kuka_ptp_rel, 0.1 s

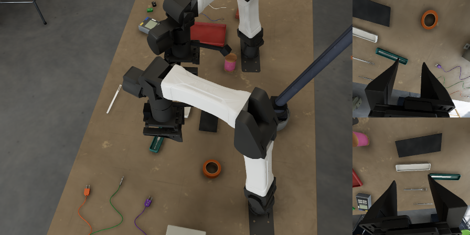R joints 42 15 80 86 88 44, 262 -70 157, -3 2 -100, 4 100 2, 75. L joints 28 13 82 86 89 26, 299 149 158, -3 0 -100, 4 100 0, 55. Camera 257 624 1003, 6 -52 -85, -100 -6 -3

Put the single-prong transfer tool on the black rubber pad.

R: PTP_REL {A1 -2.08, A2 0.00, A3 0.00, A4 0.00, A5 0.00, A6 0.00}
L: PTP_REL {A1 1.45, A2 2.25, A3 -1.72, A4 -0.37, A5 0.00, A6 -5.52}
L: GRIP(43.6)
